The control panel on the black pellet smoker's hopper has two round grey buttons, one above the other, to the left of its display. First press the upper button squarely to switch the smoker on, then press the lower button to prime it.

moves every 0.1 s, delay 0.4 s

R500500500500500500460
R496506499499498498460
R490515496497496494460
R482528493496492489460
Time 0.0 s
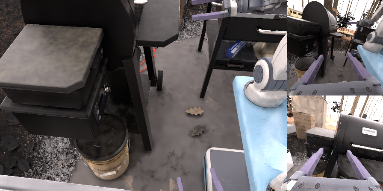C551 R542611440403522513511489599080e604550375 L532652304490514598593467514080e550571251

R475539490495490485500
R472546487495488482500
R471550485495487480500
R472551483497487479500
R473552482499487479500
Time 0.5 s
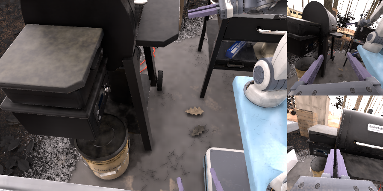C551 R538616438405529507505491600000e604550377 L532652304490514598593467514080e550571251

R474552482502487480500
R476553482503488480500
R477553483505488480500
R479552483507488480500
R480551484510488481500
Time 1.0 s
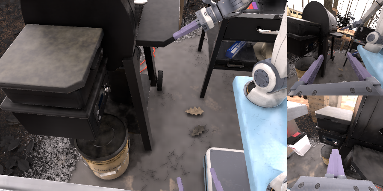C551 R526638432417555488485498599000e600551390 L532652304490514598593467514080e550571251

R480551486512488482500
R481550487514489483500
R481549490515489484500
R482546491517490486500
R481545494518490488500
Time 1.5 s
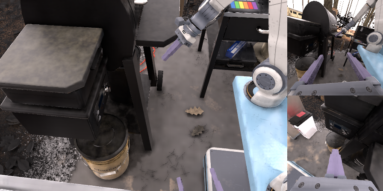C551 R517660424439577482467496594000e588554399 L532652304490514598593467515080e550571251

R481542496519490490500
R480540498520490492500
R479537499521490494500
R479535500522490496500
R478532501522490498500
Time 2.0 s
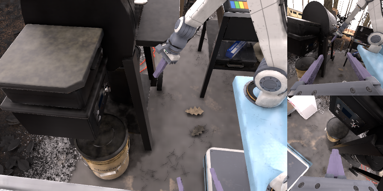C551 R509680421460591493450484585000e571561402 L532652304490514598593467515080e550571251

R476529501522490500500
R474525500522490503500
R472522499522489505500
R472520497521489507500
R473518495520489509500
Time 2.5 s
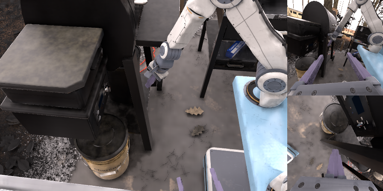C551 R501694420467593514438467571000e554570398 L532652304490514598593467515080e550571251

R473516493519489510500
R473513490518488512500
R474511487516487514500
R477509483515487515500
R479507480513486516500
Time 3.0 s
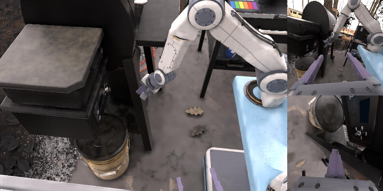C551 R489705420455581538432442545000e541582392 L532652304490514598593467514080e550571251

R482506475511486517500
R485504472508485518500
R489503468505485519500
R493501466503485520500
R498500463501485520500
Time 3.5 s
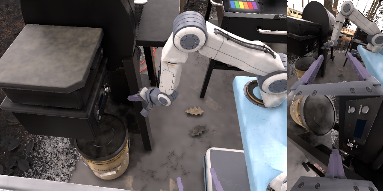C551 R479709413433561543440422517000e531596385 L532652304490514598593467514080e550571251

R503499462499485519500
R507497462497485518500
R509496466496487516500
R510496472496490514500
R509497480497493510500
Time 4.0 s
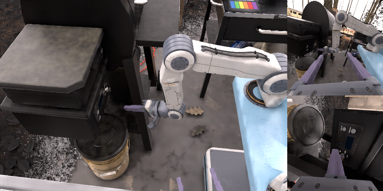C551 R475710400412537530462408501000e524612381 L532652304490514598593467514080e550571251

R506498487498495506500
R503498494499497503500
hold
hold
R498499500500500501500
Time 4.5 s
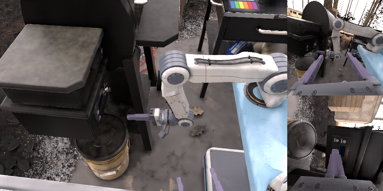C551 R478709388403520515480402501000e522625378 L532652304490514598593467514080e550571251

R486495501500500504500
R472490502500500507500
R455485504501500511500
R444483505501500512500
R440484506501500511500
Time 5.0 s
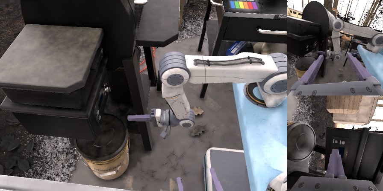C551 R479708386402517512483401502000e522627379 L532652304490514598593467514080e550571251

R444488506501500508500
R456492505
R468496504
R478498502
R484500502
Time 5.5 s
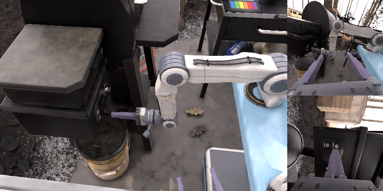C551 R459703388401502512498400501000e522628380 L532652304490514598593467514080e550571251

R488500501
R491500501
hold
hold
hold
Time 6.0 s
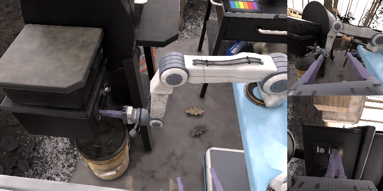C551 R447701389401500512501400500000e522629381 L532652304490514598593467514080e550571251

R504500500
R511501499
R516506498
R517512498
R512521498
R506526499
R497524500
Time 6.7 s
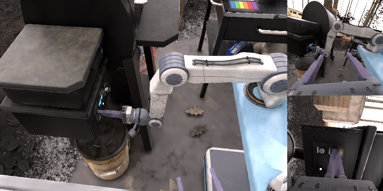C551 R447701389401500512500400500000e522629381 L532652304490514598593467514080e550571251

R492519501
R488511502
R487506502
R487502502
R489500501
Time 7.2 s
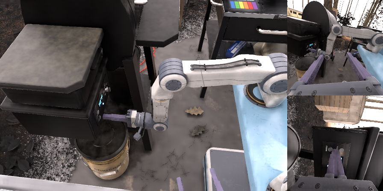C551 R451709389401500512500400500000e522636381 L532652304490514598593467514080e550571251

hold
hold
hold
hold
hold
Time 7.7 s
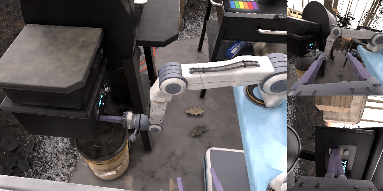C551 R446712389401500512500400500000e522640381 L532652304490514598593467514080e550571251

R506500499
R517500498500500500540
R532500496499500496540
R543500495499500492540
R549499494499500489540
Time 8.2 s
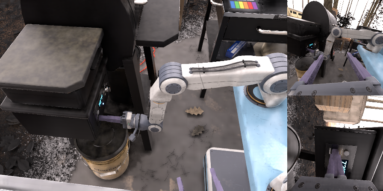C551 R446712389401500512500400500000e522640381 L532652304490514598593467514080e550571251

R551500494499500488537
R550500494498500488500
R548500494498500489500
R541499495499500491500
R531500496499500493500
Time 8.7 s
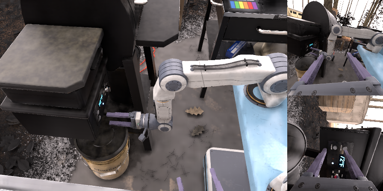C551 R458712388401507512493400501072e522634380 L532652304490514598593467514080e550571251

R518500498
hold
hold
R501500500
hold
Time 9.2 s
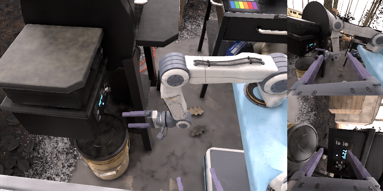C551 R477712386403522512478402503080e522626378 L532652304490514598593467514080e550571251

hold
hold
hold
hold
hold
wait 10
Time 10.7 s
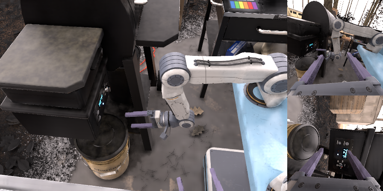C551 R479712385404524512477403504080e522626378 L532652304490514598593467514080e550571251

hold
hold
hold
hold
hold
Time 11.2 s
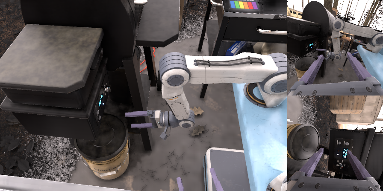C551 R479712385404524512477403504080e522626378 L532652304490514598593467514080e550571251

done
